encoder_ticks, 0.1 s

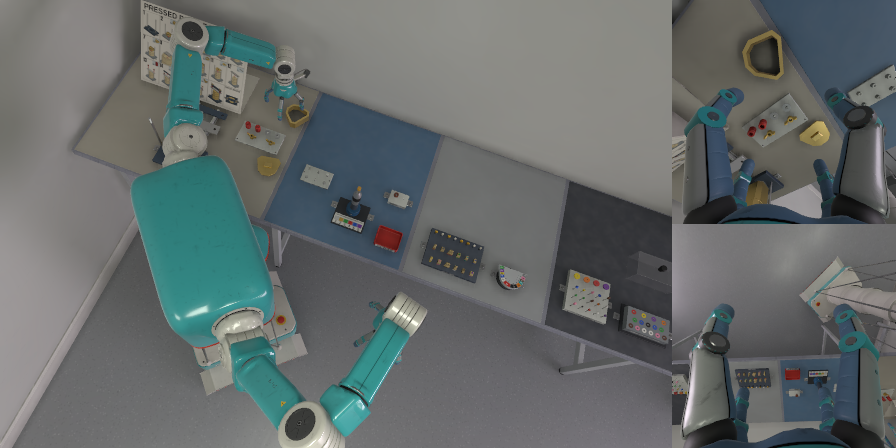R joints -16 134 30 112 -47 81 122, 338 -364 1281, 0 0 -100, 0 100 0, 126, tips 0 -73 123, 72 0 123, 0 72 123, -72 0 123. L joints 67 92 -86 98 -81 67 -16, 404 511 1038, -1 -1 -100, 83 -56 0, 111, tips 0 63 124, 62 0 124, 0 -62 123, -62 0 123. Torso joints 584. Base. Camera 54 -457 2419, 23 32 -92, 92 -38 10
1864,3574,2395,3323,1511,2975,3440,126,0,-73,123,72,0,123,0,72,123,-72,0,123,2815,3092,1071,3162,1126,2812,1869,111,0,63,124,62,0,124,0,-62,123,-62,0,123,584,0,0,2048

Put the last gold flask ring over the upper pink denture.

1864,3574,2395,3323,1512,2975,3439,126,0,-73,123,72,0,123,0,72,123,-72,0,123,2778,3050,1081,3096,1122,2789,1558,112,0,63,124,63,0,124,0,-62,124,-63,0,123,584,0,0,2048
